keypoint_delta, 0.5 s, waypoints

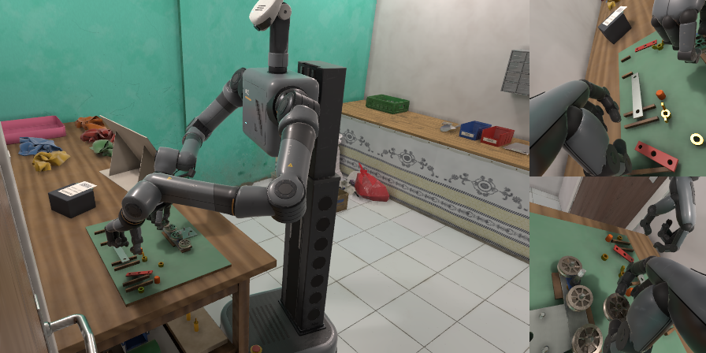R -317 664 1098, 0 100 -1, -18 -1 -98, 19, tips 16 22 108, 26 70 108, 6 44 64, -13 42 57. L -363 633 909, 0 100 0, 82 0 -57, 13, tips 18 -26 108, 26 -66 109, 6 -44 75, -13 -40 67. Base. Camera 1511, 1 40 92, 100 -3 0

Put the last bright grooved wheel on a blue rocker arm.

R480490578504500485497501519t501505499i500495498m500500500r500500500 L500500500t500501500i500500500m500500500r500500500 B500500500
